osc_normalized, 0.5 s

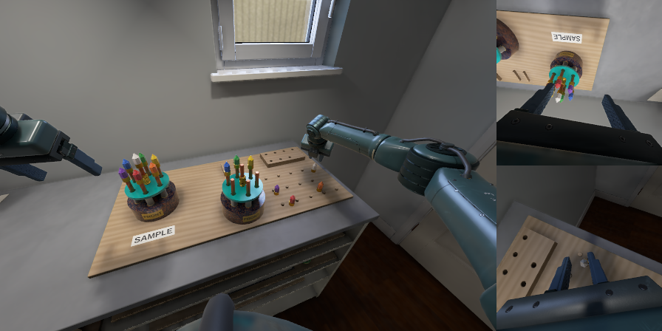R 687 -386 87, 39 -35 -85, -66 -75 1, 31. L 428 306 285, 45 2 -89, -3 100 0, 90. Base. Head -8 36. Camera 116 -12 495, 80 -11 -59, -14 -99 0

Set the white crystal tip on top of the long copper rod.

[-0.023, -0.018, -0.203, -0.001, 0.000, -0.059, 0.43, 0.000, 0.000, 0.000, 0.000, 0.000, 0.000, -0.64, 0.000, 0.000, 0.000, 0.000, 0.000]
